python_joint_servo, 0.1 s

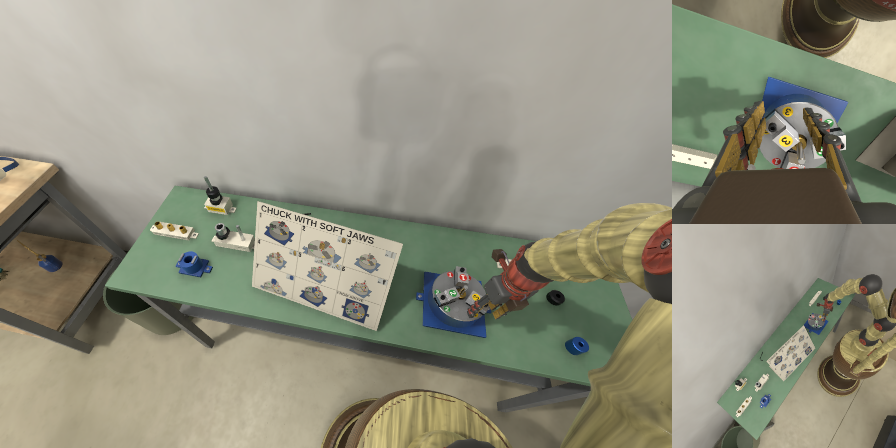R joints 18 -2 42 111 1 28 140, 420 -127 118, 1 0 -100, -35 94 0, 57. Torso joints 319. Base. Camera 45 206 922, 58 12 -81, 21 -98 0
arm.servo_j([0.321, -0.033, 0.734, 1.936, 0.013, 0.491, 2.450])
arm.gripper.move(0.057)
torso.move(0.319)
base.move(0.000, 0.000, 0.000)

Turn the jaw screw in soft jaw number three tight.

arm.servo_j([0.263, 0.029, 0.715, 1.862, 0.007, 0.528, 2.513])
